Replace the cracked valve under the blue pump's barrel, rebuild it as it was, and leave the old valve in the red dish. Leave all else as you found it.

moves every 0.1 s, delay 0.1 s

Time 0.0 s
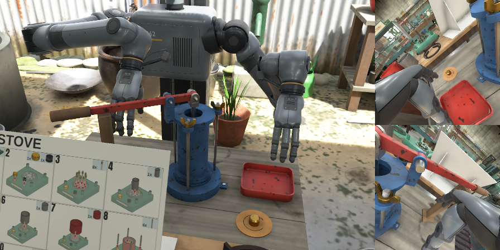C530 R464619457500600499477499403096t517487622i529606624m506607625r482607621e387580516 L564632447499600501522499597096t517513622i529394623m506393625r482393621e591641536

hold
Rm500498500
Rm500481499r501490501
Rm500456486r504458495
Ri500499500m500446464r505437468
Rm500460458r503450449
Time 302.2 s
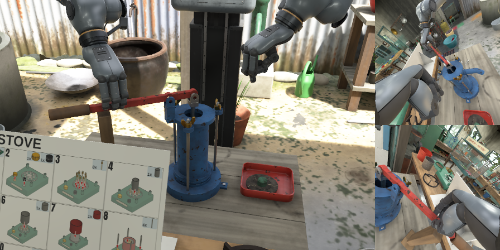C530 R459593434499600503549503413006t517536622i525560624m506557624r487554621e407542535 L544584447500600500595500532000t523457581i524452624m506456575r487460567e622486501

R501502500
hold
hold
hold
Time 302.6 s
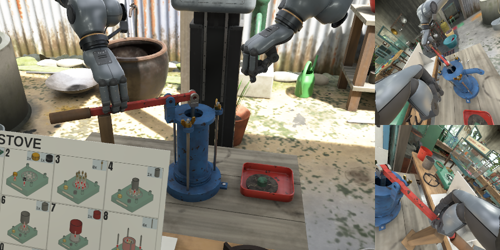C530 R459595434499600503549503413006t517536622i525560624m506557624r487554620e407543534 L544584447500600500595500532000t523457581i524452624m506456575r487460567e622486501

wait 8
Rt502529487m500489494r500494497
hold
hold
hold
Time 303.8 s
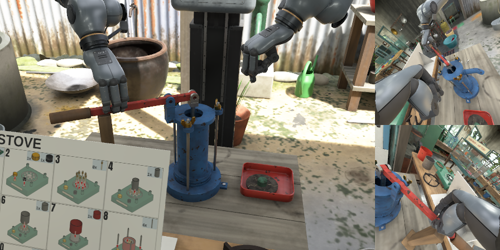C530 R459595434499600503549503413006t517536623i525559624m506557624r487554620e407543534 L544584447500600500595500532000t523457581i524452624m506456575r487460567e622486501

Rt501524490i499484494m500491496r500495498
R500499501t500510497i500494498m500497498r500498499
Rt500499500i500501500m500501500r500501500
Rt500499500i500501500m500501500r500501500
Rt500499500i500501500m500502500r500502500
R500497500t500498500i500502500m500502500r500502500
R500488500t500495500i500505500m500506500r499506500
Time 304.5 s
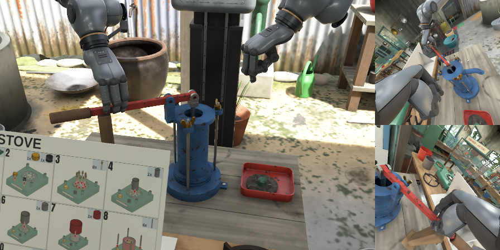C530 R459595434499600502549503413011t517533623i525562625m506559624r487556621e407543535 L544584447500600500595500532000t523457581i524452624m506456575r487460567e622486501

R500478501t500488500i501511500m500511500r499514500e497487499
R500478501t500488500i501511500m500512500
R500482500i501506500r499511500
R500491500i500502500m500504500
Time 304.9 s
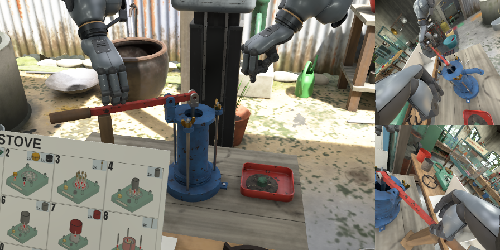C530 R459587435499600502549502413031t517523623i526572625m506570624r486568621e406539534 L544584447500600500595500532000t523457581i524452624m506456575r487460567e622486501

hold
hold
hold
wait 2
Rt500499501i500502501
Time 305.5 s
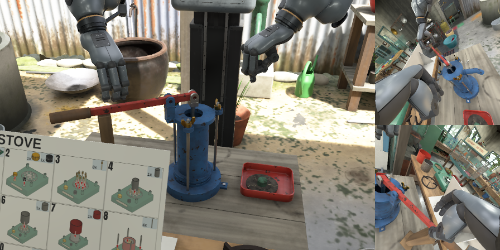C530 R459585435499600502549503413038t517519623i526574625m506574624r485574621e406538534 L544584447500600500595500532000t523457581i524452624m506456575r487460567e622486501

Rt500493502i501510502m500492497r500495498
Rt500481501i502520501m500479480r501482487
Rt500474499i502523499m500472462r502470469
Rt500476497i502521497m500481458r501474456
Rm500493474r500486465
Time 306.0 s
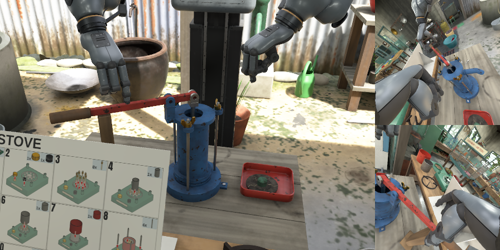C530 R459585435499600502549503413059t516497624i528597626m506547594r487547597e406538534 L544584447500600500595500532000t523457581i524452624m506456575r487460567e622486501

hold
Rm500500497r500499493
Rm500500498r500501496
R497499505500503500500t500505501i499495501r500501497
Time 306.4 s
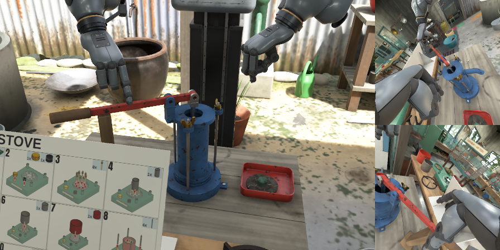C530 R459585435499600502549503413071t516487622i529606624m506544576r487539569e406538534 L544584447500600500595500532000t523457581i524452624m506456575r487460567e622486501

R491498512500507501500t501511502i499489502
R485496520500512501500t501511501i499488501
R481496527500516501500t500512500i499488500
R479496530500517502500t500512500i499490500
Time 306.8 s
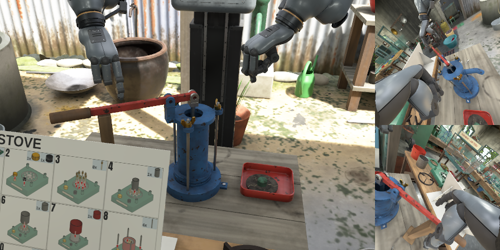C530 R454584441498600502537503407053t517499624i528593625m506544575r487540567e403537540 L544584447500600500595500532000t523457581i524452624m506456575r487460567e622486501

R479498530500518502500t500513500i499490500
R480501528500518502500t500514500i499489500
R483506525501518502500t500512500i499490500
R487512521501519501500t500509500i499489500
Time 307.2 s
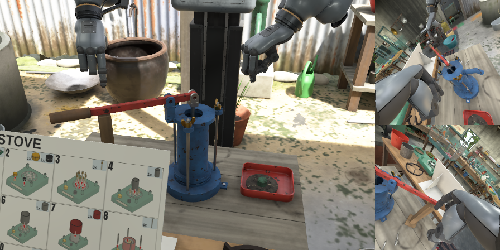C530 R445584453496600502510503401030t517515624i526579625m506544575r487540567e398531553 L544584447500600500595500532000t523457581i524452624m506456575r487460567e622486501

R490518517500519501500t500506500i500494500
R494524513500518502500t499500500i500496500
R498529510500518502500t500502500
R500534507500518502500i499494499m500500499r500500499
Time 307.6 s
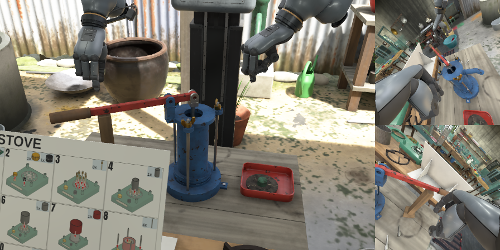C530 R442592460495600504482503402020t517521624i526571625m506544575r487540567e397532559 L544584447500600500595500532000t523457581i524452624m506456575r487460567e622486501

R502537505500518502500t500502500i500499500m500500499e507529490
R503539504500518502500m500500501
R504539503500518502500i500502500m500500501
R504539504500518502500r500500501
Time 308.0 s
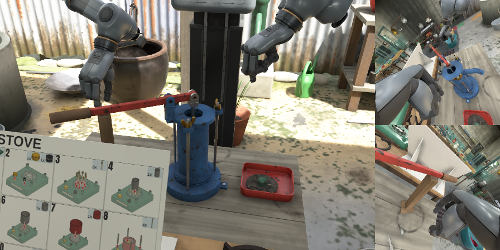C530 R442609463494600505456502410018t517522624i526569625m506544575r487540566e400545555 L544584447500600500595500532000t523457581i524452624m506456575r487460567e622486502

R503539504500518502500
R503539504499518502500
R504539504499519501500e518528491
R504539504500518501500
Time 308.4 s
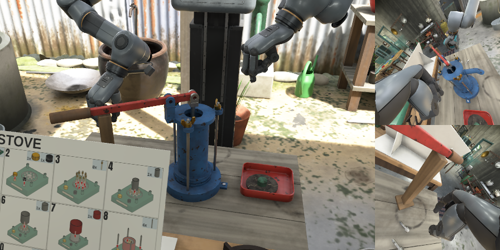C530 R444626464493600506433500426018t517522624i526570625m506544575r487540567e407560551 L544584447500600500595500532000t523457581i524452624m506456575r487460567e622486502

R503539503500518502500
R503538504500518502500
R503537504500517502500
R503534503500516502500e522518492
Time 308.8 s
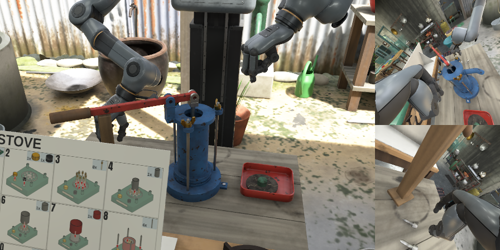C530 R445643466493599508415498447018t517522624i526570625m506544575r487540567e417571547 L544584447500600500595500532000t523457581i524452624m506456575r487460567e622486502

R502528502499514501500e519514492
R502522502499510501500
R501516502500507501500
R501509501500505500500
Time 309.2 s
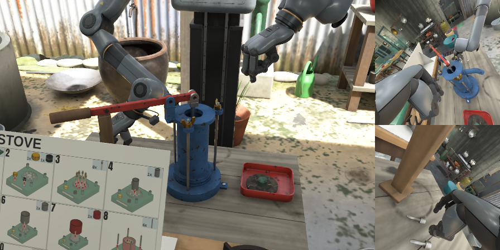C530 R446654467492599509407496463018t517522624i526570625m506544575r487540567e425578544 L544584447500600500595500532000t523457581i524452624m506456575r487460567e622486501

hold
R500501501
hold
R500500500
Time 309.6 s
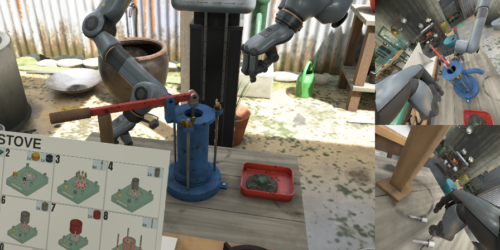C530 R446656467493599509406496467018t517522624i526570625m506544575r487540567e427580544 L544584447500600500595500532000t523457581i524452624m506456575r487460567e622486501

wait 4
R499500499
hold
hold
hold
R501511497
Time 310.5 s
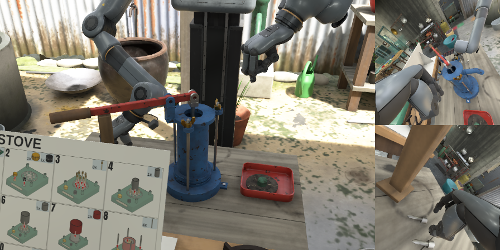C530 R446656467493599509406496467018t517522624i526570625m506544575r487540567e427580544 L544584447500600500595500532000t523457581i524452624m506456575r487460567e622486501

R502521494500501500500
R502522494
R501516497
R500509500
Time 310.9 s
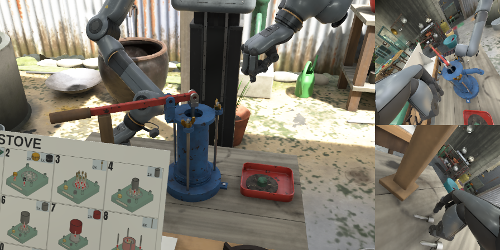C530 R447663465493599509406496467018t517522624i526570625m506544575r487540567e431582542 L544584447500600500595500532000t523457581i524452624m506456575r487460567e622486502

hold
hold
hold
Rt500503500i500497500
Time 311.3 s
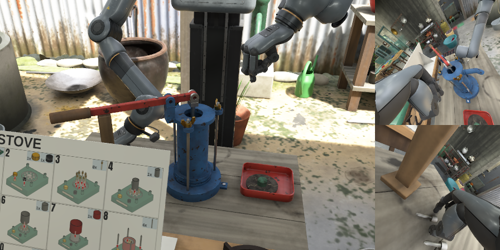C530 R447665465493599509406497467018t517522624i526570625m506544575r487540567e432582541 L544584447500600500595500532000t523457581i524452624m506456575r487460567e622486502

Rt500505500i500495500
Rt500505500
Rt500505500i499495500
Rt500504500i500495500
Rt500505500i499495500
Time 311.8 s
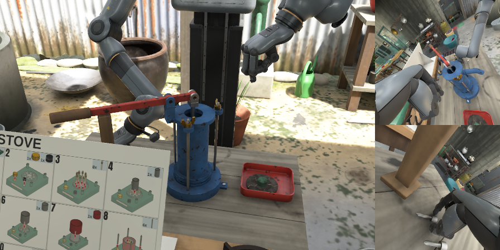C530 R447665465493599509406497467010t517528624i525565625m506544575r487540567e432582541 L544584447500600500595500532000t523457581i524452624m506456575r487460567e622486501

Rt500505500i499495500
Rt500505500i499495500
Rt501503499i500496499
Rt501510497i499490496m500500497r500500498
